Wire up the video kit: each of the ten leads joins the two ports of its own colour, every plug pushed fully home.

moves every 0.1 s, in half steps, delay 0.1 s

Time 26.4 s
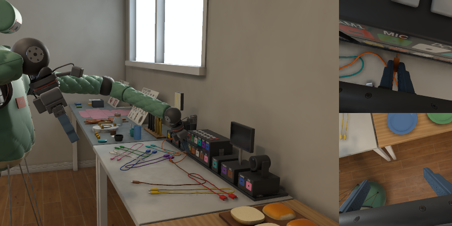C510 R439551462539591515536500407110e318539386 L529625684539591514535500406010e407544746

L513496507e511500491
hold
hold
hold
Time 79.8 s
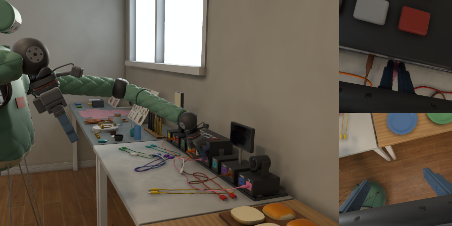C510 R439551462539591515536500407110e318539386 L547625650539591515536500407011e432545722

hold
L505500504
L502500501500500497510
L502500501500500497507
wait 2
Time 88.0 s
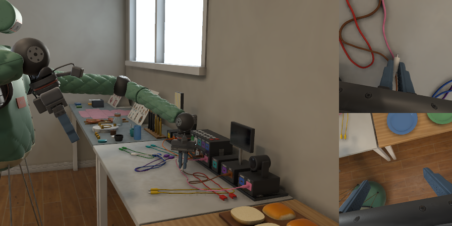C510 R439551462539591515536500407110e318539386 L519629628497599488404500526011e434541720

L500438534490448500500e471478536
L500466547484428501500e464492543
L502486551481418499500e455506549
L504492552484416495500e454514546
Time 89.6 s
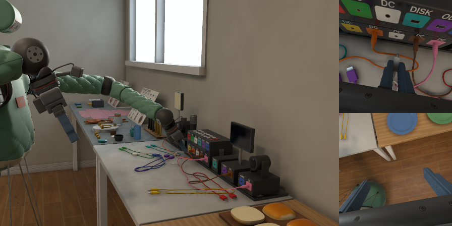C510 R439551462539591515536500407110e318539386 L525622668550585518533500406011e409544744

L516514509
hold
hold
hold
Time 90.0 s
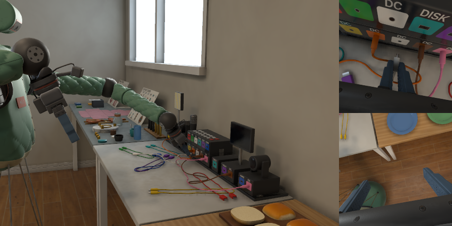C510 R439551462539591515536500407110e318539386 L528625670550584519535500406011e411546743

hold
hold
hold
L510498507
L521498512498500499500
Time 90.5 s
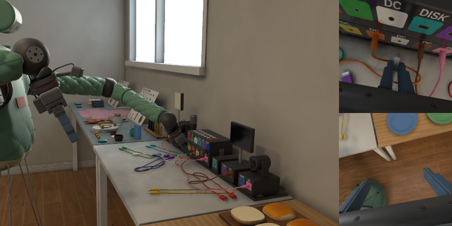C510 R439551462539591515536500407110e318539386 L529625670550584519535500406011e411546742

L527498514
L527500514
L523498512
L516496509e513500489
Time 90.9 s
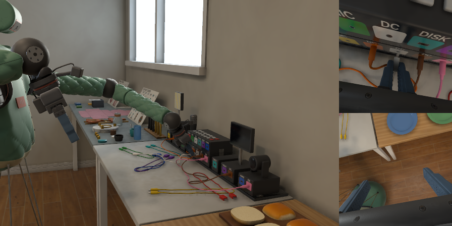C510 R439551462539591515536500407110e318539386 L534625672550585519535500406011e413547741

L510496507e511496491
hold
hold
L508500506
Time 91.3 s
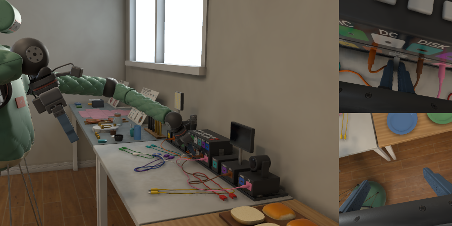C510 R439551462539591515536500407110e318539386 L535625673550585519535500406011e414546740

L510500507
hold
L508500506
hold
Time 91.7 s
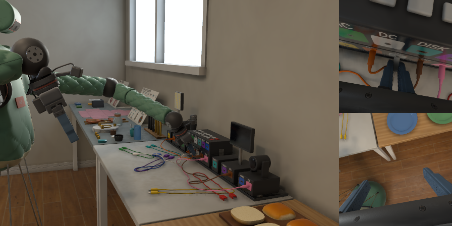C510 R439551462539591515536500407110e318539386 L536625673549585518535500406011e414546740

hold
L511500505
L516500509
hold
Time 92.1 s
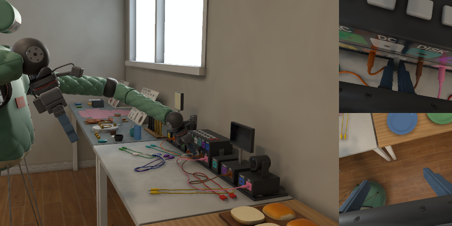C510 R439551462539591515536500407110e318539386 L537625673549585519535500406011e414546740

L513500507501500496500
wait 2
L514500508
L516500509
hold
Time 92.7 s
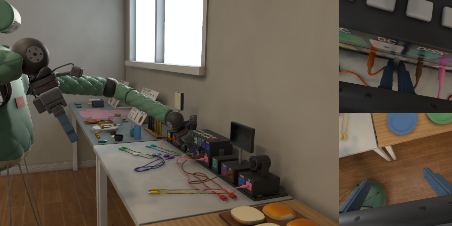C510 R439551462539591515536500407110e319539386 L537625673549585518535500407011e415546740

hold
L517500510
hold
L520500510
hold
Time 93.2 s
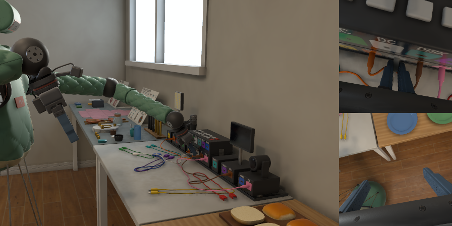C510 R439551462539591515536500407110e319539386 L537625673549586518535500406011e415546739

hold
L510500507
L504500505
L500500503
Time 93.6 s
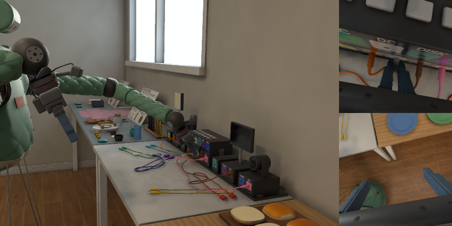C510 R439551462539591515536500407110e319539386 L537625673548586518535500407011e415546739

L499500502
hold
hold
hold
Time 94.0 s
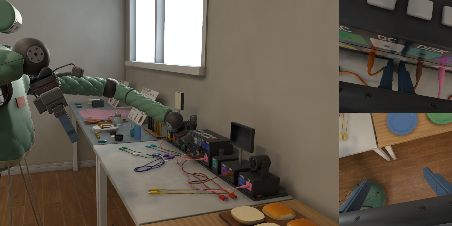C510 R439551462539591515536500407110e318539386 L537625673550584519536500407011e414547740

hold
L499500502501500498515
hold
hold
hold
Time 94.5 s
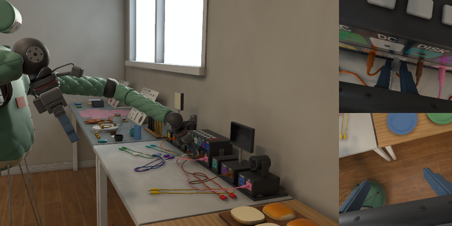C510 R439551462539591515536500407110e318539386 L537625673551584519536500407026e414547740

L494494501
L487480498
L478466496500502500500
L458450497499518502500e474470526
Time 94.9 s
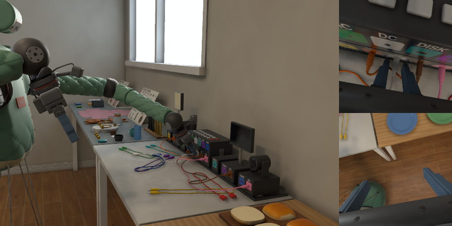C510 R439551462539591515536500407110e318539386 L536624673551584519536500407025e413546741

L443446501499538502500
L435460508499560502500
L435484515500576503500
L439498520500578503500e427484546
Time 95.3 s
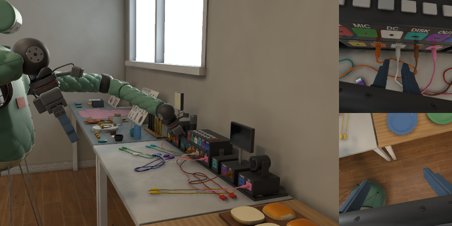C510 R439551462539591515536500407110e318540386 L526615673553585506512500401026e403540750

L447500519499574502500e443468535
L451500516499570502500e454474526
L450498518500568503500e460490521
L450498518500566503500e465498517
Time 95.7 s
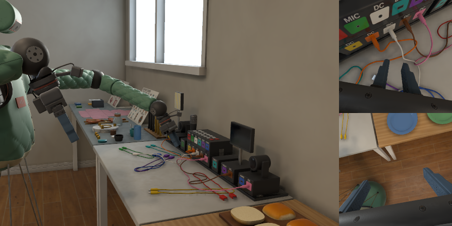C510 R439551462539591515536500407110e318539386 L514615676547585478458500409026e388535758

L450498518502570501500
L447498519502570501500
L442500519503576502500
L440500521503580502500
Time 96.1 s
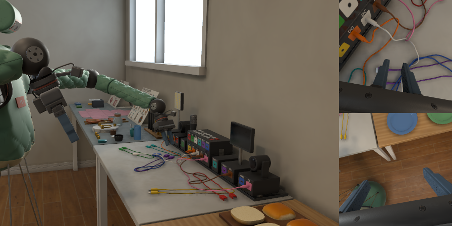C510 R439551462539591515536500407110e318539386 L504615680530586460420500440026e380536762

L438498521503584500500e504508498
L436498523503586500500e507502497
L436498520504586501500e515506493
L438498521504584501500e515504493
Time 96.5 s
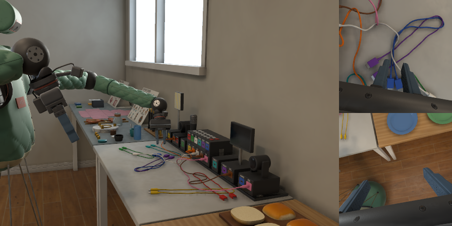C510 R439551462539591515536500407110e318540386 L491615685503588452400501496026e378537763

L438500524504582498500e515500493
L438500524504584498500e517496493
L436500523504586498500
L436500523504586498500
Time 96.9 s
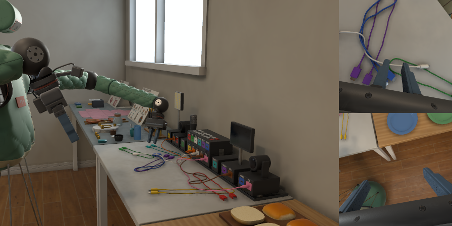C510 R439551462539591515536500407110e318539386 L478616689476589461416501553026e379537762

L436500523504584498500e507496497
L438500524502584497500e503490500
L440506525502584497500e500496500
L442516525501580498500e496498502
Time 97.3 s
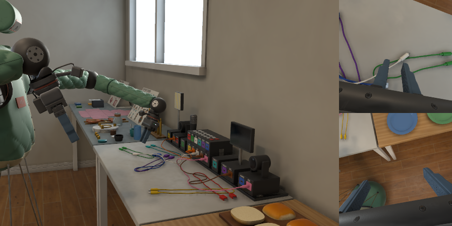C510 R439551462539591515536500407110e318539386 L465616694461590483462501593026e379536763

L459528515501556498500e500504500
L480536508500526500500
L495528504
L499514502500500500500
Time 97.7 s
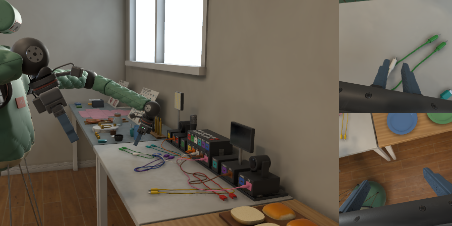C510 R439551462540591515536500407110e318539386 L457621698458591501503500600026e378537763

hold
hold
hold
hold
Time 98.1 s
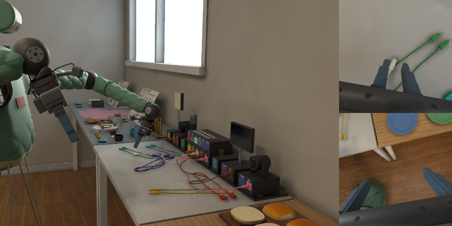C510 R439551462539591515536500407110e318539386 L457623698458591501503500600026e378537763

L500508500500512490500
L501522498498524479500
L501534498496528475500
L501538498495528476500
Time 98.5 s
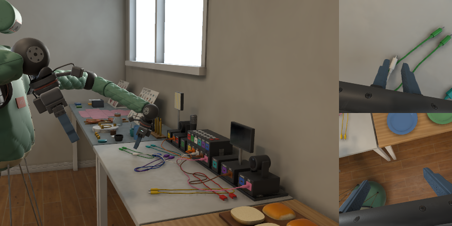C510 R439551462539591515536500407110e318539386 L457626697465594504511500599026e377538764

L500536497496518485500
L500528500499506494500
L500516500
hold
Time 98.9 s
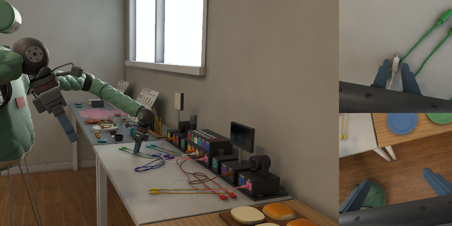C510 R439551462539591515536500407110e318539386 L458633697476597505524501597026e374541764

hold
L497496500501500498474
hold
hold
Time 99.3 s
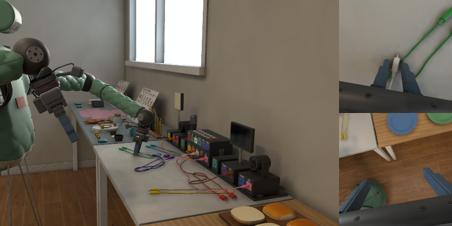C510 R439551462539591515536500407110e318539386 L458634697476597506524500597026e374541764

hold
hold
hold
L499480502
L500460500500498500500
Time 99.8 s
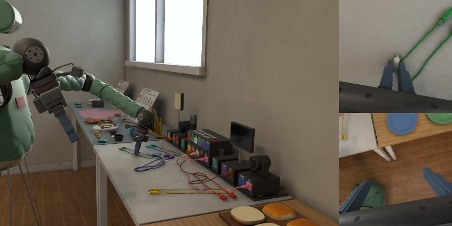C510 R439551462539591515536500407110e318539386 L458634697476597506524500597011e374541764

L507436497499484502500e502478501
L517426493499464502500e508474499
L531440488500442503500e519482494
L540462482499426504500e527496490
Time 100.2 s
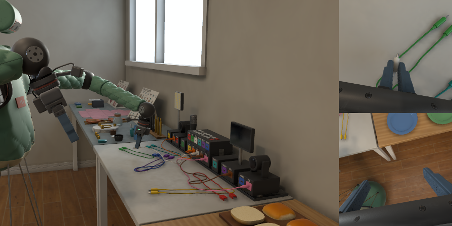C510 R439551462539591515536500407110e318539386 L459624696475597504516500599011e374537765

L546476481499416504500e528504488
L546482481498418503500e521506491
L546482481499416502500e517502493
L546482481499416502500e514500495
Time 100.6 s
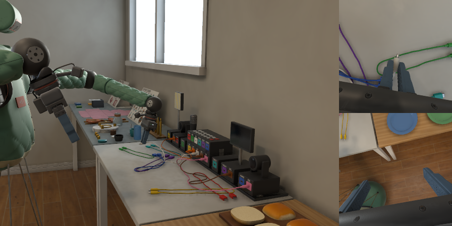C510 R439551462539591515536500407110e318539386 L469617692475596487456500590011e378536763

L546482481496414502500e511502495
L546482481496414502500e508504496
L546484481496416502500e508504496
L547484482497416500500e507498497
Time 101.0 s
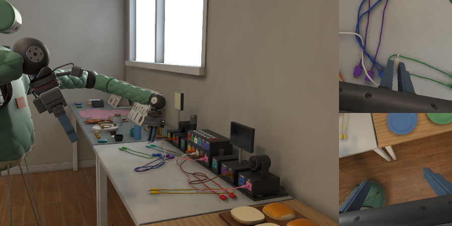C510 R439551462539591515536500407110e318539386 L479613688485595473412500547011e379536763

L547484482496416499500e507498497
L546482481496416499500e507496497
L546482481496416499500
L547482482497416498500
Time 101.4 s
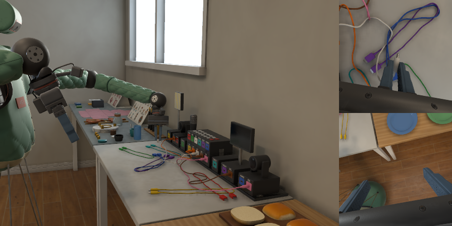C510 R439551462539591515536500407110e318539386 L490610684504594467401500488011e379535763

L547482482497416498500
L546482481497416498500e529492487
L545482483497416498500e532484486
L546482484498414496500
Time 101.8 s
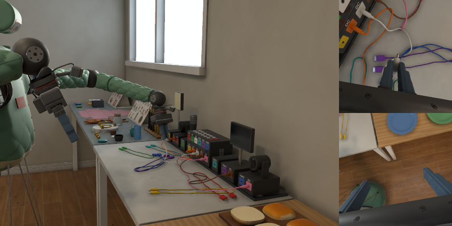C510 R439551462539591515536500407110e318539386 L500607680523594473426500433011e382534761

L546484484500414497500
L546482484500416497500
L546482484498414496500e566494464
L547488487499416494500e574494455
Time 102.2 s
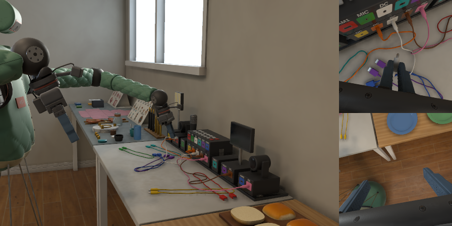C510 R439551462539591515536500407110e318539386 L510604676536593492478500402011e391532757

L550502492501426496500
L551518498501440498500
L544526504501464498500
L530524509
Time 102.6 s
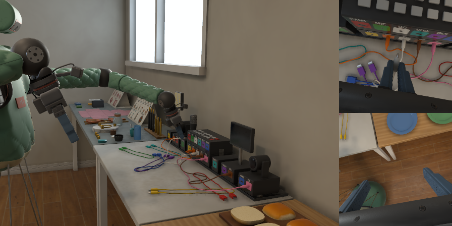C510 R439551462539591515536500407110e318539386 L521605674538592513531500405011e406532748

L513514509498498499500
hold
hold
hold
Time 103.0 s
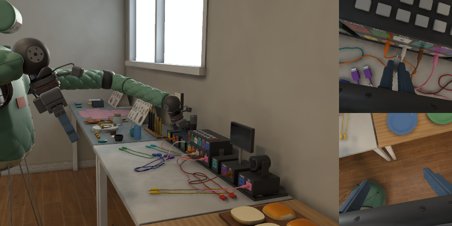C510 R439551462539591515536500407110e318539386 L526609675537592515537500407011e409535746

hold
L499498502
L505498504
L517498510
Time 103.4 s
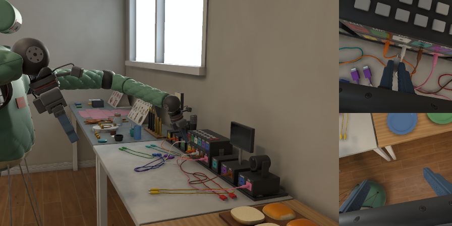C510 R439551462539591515536500407110e318539386 L526609675537592514537500407011e409535745

L526498512e518498486
Re510496497 L529498514501500498500
L526498512
L519500511
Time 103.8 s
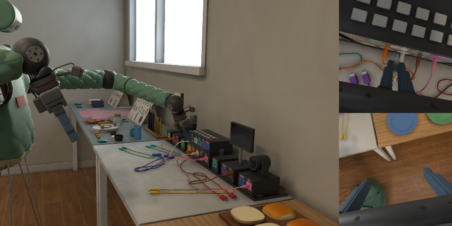C510 R439551462539591515536500407110e318538386 L531608677538592515537500407011e411534744

L513494507
hold
hold
hold
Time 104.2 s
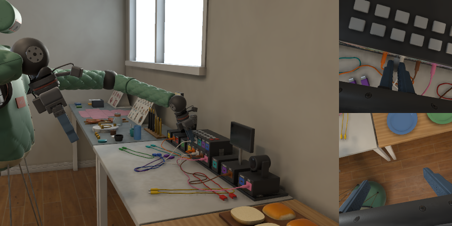C510 R439551462540591515536500407110e318539386 L534609678537592515537500407011e412535743

L508498506
L510498507
L510498507
hold
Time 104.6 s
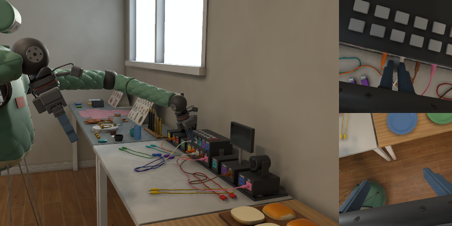C510 R439551462539591515536500407110e318539386 L534609678537592515537500407011e413535742

hold
hold
L511498508
L516498509
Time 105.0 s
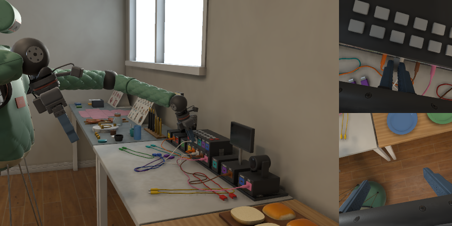C510 R439551462539591515536500407110e318539386 L534609678537592515537500407011e413535742

hold
hold
hold
L513498509
L516498509
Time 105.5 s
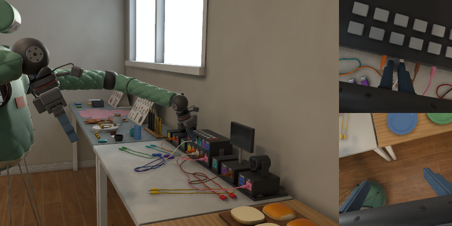C510 R439551462539591515536500407110e319539386 L535609678536592514537500407011e414535742

Le511494491
hold
L505498506
L499498504
